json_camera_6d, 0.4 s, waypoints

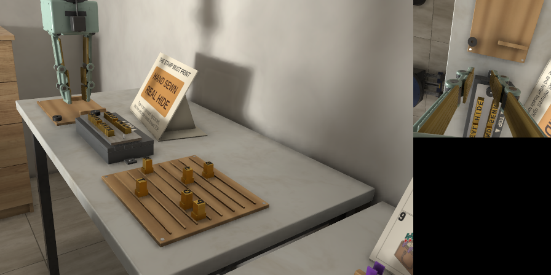R -357 -122 1015, -5 93 36, 78 -19 60, 38. Camera 369, 6 -93 -36
{"arm": {"position": [-0.357, -0.122, 1.015], "rotation": [-0.623, -0.313, 0.716, 0.780, -0.191, 0.595], "gripper": 0.038}}

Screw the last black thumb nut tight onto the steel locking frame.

{"arm": {"position": [-0.425, -0.121, 1.047], "rotation": [-0.678, -0.304, 0.669, 0.733, -0.208, 0.648], "gripper": 0.038}}
